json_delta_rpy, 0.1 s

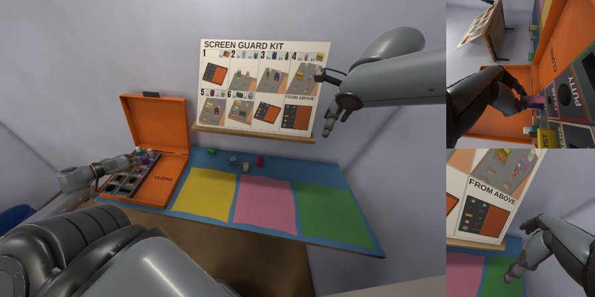R 629 4 377, 0 0 -100, 100 0 0, 96, tips 17 -13 122, 29 106 123, 6 107 125, -18 107 121. L 275 678 98, 68 42 -60, -69 65 -33, 0, tips 16 -33 123, 24 -54 125, 6 -44 65, -13 -42 58. Base. Head 35 42. Camera 118 48 629, 61 43 -67, 57 -82 0

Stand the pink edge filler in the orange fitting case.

{"left": {"position": {"x": 0.7, "y": 0.0, "z": -2.1}, "rotation": {"roll": 0.3, "pitch": -0.1, "yaw": 0.0}}}
